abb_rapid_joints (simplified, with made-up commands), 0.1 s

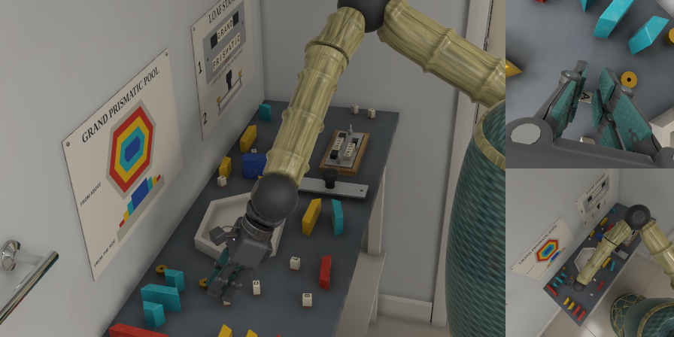R joints 117 -6 69 113 -106 -49 -101, 511 361 899, 32 38 -87, 77 -64 1, 17. Torso joints 563. Base. Camera -259 1017 1791, 60 -60 -52, -73 -68 -5
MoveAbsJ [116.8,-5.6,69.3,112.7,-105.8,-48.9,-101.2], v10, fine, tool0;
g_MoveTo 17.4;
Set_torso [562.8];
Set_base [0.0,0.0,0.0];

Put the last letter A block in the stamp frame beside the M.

MoveAbsJ [118.2,-4.9,70.3,113.2,-104.2,-49.9,-100.5], v80, fine, tool0;
g_MoveTo 13.5;
Set_torso [563.6];
